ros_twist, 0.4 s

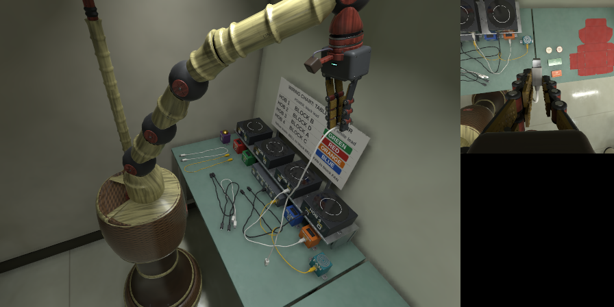R 559 -386 850, 23 -16 -96, 10 -98 19, 15. Base. Camera 124 -779 1164, 27 71 -65, 95 -30 7

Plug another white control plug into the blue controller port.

twist: {linear: {x: 0.000, y: 0.000, z: 0.000}, angular: {x: 0.00, y: 0.00, z: 0.00}}
gripper: {position: 0.000}
cmd_vel: {linear: {x: 0.000, y: 0.000}, angular: {z: 0.000}}
